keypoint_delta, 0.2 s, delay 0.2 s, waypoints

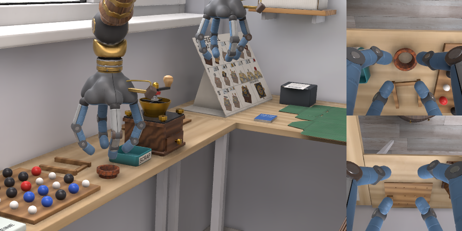R 157 212 1741, -1 100 0, -95 -1 -33, 69, tips 0 -44 179, 45 0 179, 0 44 179, -45 0 179. L -138 389 1308, 0 100 0, 33 0 -94, 64, tips 0 42 178, 42 0 178, 0 -42 179, -42 0 178. Camera 461, 1 23 97, 100 -4 0

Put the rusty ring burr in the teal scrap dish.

R498500500498500499507502502t500500500i500500500m500500500r500500500 L500525499499500506501500498t500499500i500500500m500501500r500500500
